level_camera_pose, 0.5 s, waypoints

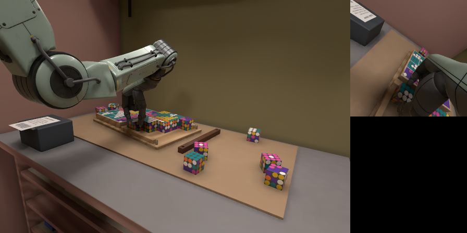R -141 232 741, 1 100 1, -75 0 66, 29, tips 20 23 148, 20 90 150, 8 52 88, -14 49 79. Base. Camera 296, 1 28 96, 100 -4 0
R465558435501600501425500566029t500500500i500500500m500500500r500500500 B500500500

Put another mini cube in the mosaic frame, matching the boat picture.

R459550441500600500425500566029m500500501
